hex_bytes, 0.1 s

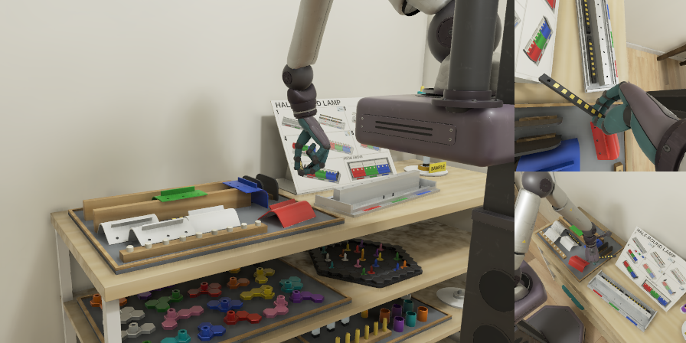R 120 256 1196, -40 91 2, 91 40 1, 9, tips 15 34 124, 24 59 125, 6 58 125, -10 43 56, -22 42 51. Base. Camera 369, 0 22 98, 100 -1 0

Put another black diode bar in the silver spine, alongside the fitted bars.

82D8C27AB81D8A0929FFF800800800800800800800800800800800800800800800800800800
